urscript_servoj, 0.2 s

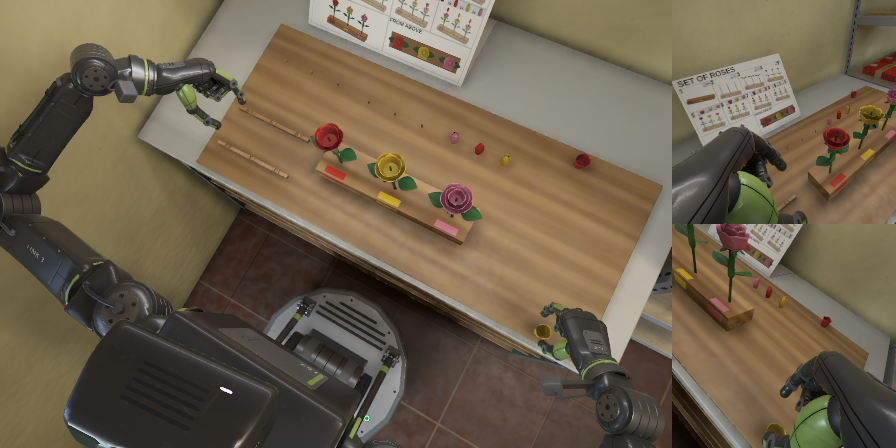R joints 82 101 -94 117 107 -44 -9, 358 -376 102, -9 25 -97, 94 34 0, 25, tips 15 19 124, 15 74 126, 7 43 74, -10 41 65, -22 39 59. L joints 77 88 -61 107 121 -62 9, 417 314 269, -11 -52 -85, -95 30 -7, 31, tips 15 -15 125, 15 -79 126, 6 -44 74, -10 -40 66, -22 -39 59. Torso joints 380. Base. Camera 231 -142 1017, 12 22 -97, 49 -86 -14
servoj([1.4312, 1.7594, -1.6335, 2.0397, 1.8644, -0.7600, -0.1546]) # right
rq_move(189) # right
set_thumb([0.015, 0.019, 0.124]) # right
set_index([0.015, 0.074, 0.126]) # right
set_middle([0.007, 0.043, 0.074]) # right
set_ring([-0.010, 0.041, 0.065]) # right
set_little([-0.022, 0.039, 0.059]) # right
servoj([1.3400, 1.5354, -1.0636, 1.8705, 2.1143, -1.0814, 0.1547]) # left
rq_move(173) # left
set_thumb([0.015, -0.015, 0.125]) # left
set_index([0.015, -0.079, 0.126]) # left
set_middle([0.006, -0.044, 0.074]) # left
set_ring([-0.010, -0.040, 0.066]) # left
set_little([-0.022, -0.039, 0.059]) # left
set_torso([0.380])
set_base([0.000, 0.000, 0.0000])

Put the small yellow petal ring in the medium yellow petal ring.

servoj([1.4361, 1.7686, -1.7168, 1.9989, 1.9028, -0.7093, -0.2585]) # right
rq_move(190) # right
set_middle([0.007, 0.043, 0.073]) # right
set_little([-0.021, 0.039, 0.059]) # right
servoj([1.3416, 1.5341, -1.0623, 1.8691, 2.1135, -1.0843, 0.1563]) # left
set_base([0.000, 0.000, 0.0002])
